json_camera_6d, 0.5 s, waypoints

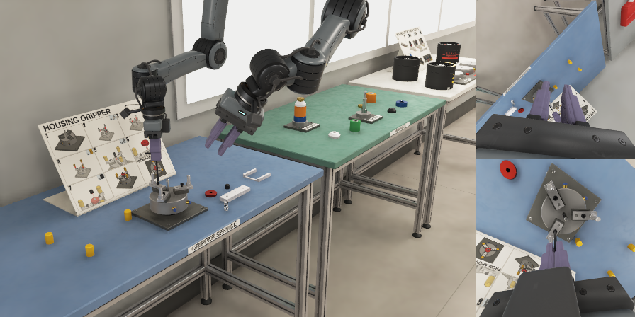R -248 -7 1553, 0 94 35, 2 35 -94, 4. L -48 -30 1137, -54 72 44, -84 -49 -23, 22. Base. Camera 727, -1 -93 -36
{"right": {"position": [-0.248, -0.007, 1.553], "rotation": [1.000, -0.009, 0.016, 0.018, 0.353, -0.935], "gripper": 0.004}, "left": {"position": [-0.048, -0.030, 1.137], "rotation": [-0.051, 0.495, -0.867, -0.840, -0.491, -0.231], "gripper": 0.022}, "base": [0.000, 0.000, 0.000]}

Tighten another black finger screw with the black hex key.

{"right": {"position": [-0.247, -0.008, 1.553], "rotation": [0.428, -0.330, 0.841, 0.904, 0.138, -0.405], "gripper": 0.004}, "left": {"position": [-0.049, -0.030, 1.137], "rotation": [-0.051, 0.495, -0.867, -0.840, -0.491, -0.231], "gripper": 0.023}, "base": [0.000, 0.000, 0.000]}
